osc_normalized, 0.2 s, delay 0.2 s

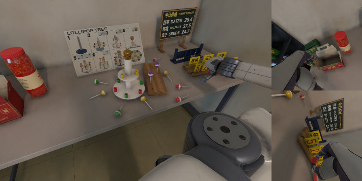R 191 -803 72, -14 -63 -77, 84 -48 24, 4, tips 16 35 124, 16 63 125, 7 45 63, -10 43 56, -22 42 51. L 623 80 393, 0 0 -100, -100 0 0, 96, tips 15 12 123, 21 -106 124, 4 -106 125, -13 -107 122, -28 -104 102. Base. Head -48 42. Camera 106 -63 480, 50 -56 -66, -75 -66 0

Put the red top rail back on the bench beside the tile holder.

[0.009, 0.010, -0.098, -0.039, 0.156, 0.017, 1.00, 0.000, 0.000, 0.000, 0.000, 0.000, 0.000, 0.000, 0.000, 0.000, 0.000, 0.000, 0.000, 0.000, 0.000, 0.000, 0.000, 0.000, 0.000, 0.000, 0.000, 0.000, -1.00, 0.000, 0.000, 0.000, 0.000, 0.000, 0.000, 0.000, 0.000, 0.000, 0.000, 0.000, 0.000, 0.000, 0.000, 0.000, 0.000, 0.000, 0.000, 0.000, 0.000]
